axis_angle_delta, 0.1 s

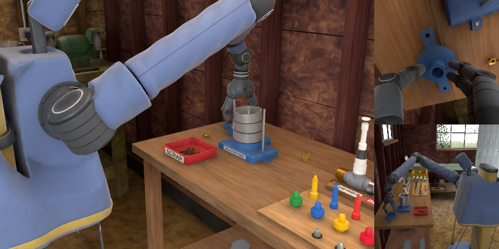R 823 46 47, 0 0 -100, -94 34 0, 50, tips 0 -37 176, 15 35 178, -15 35 178. Base. Camera -262 -1198 594, 53 79 -32, 83 -56 -2

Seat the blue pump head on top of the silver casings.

position: 0.0 0.0 0.0; gripper: 4.5; thumb: 0.0 0.4 0.0; index: 0.0 -0.4 0.0; middle: 0.0 -0.4 0.0
base: 0.0 0.0 0.0
